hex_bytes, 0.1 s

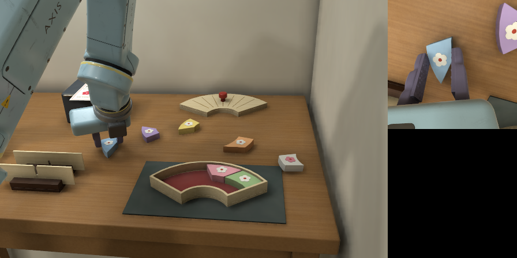R -174 380 684, -14 89 43, 95 0 30, 31. Camera 403, -2 47 88, 100 5 0

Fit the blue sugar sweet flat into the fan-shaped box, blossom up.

8218087BC7FA80080D9BC
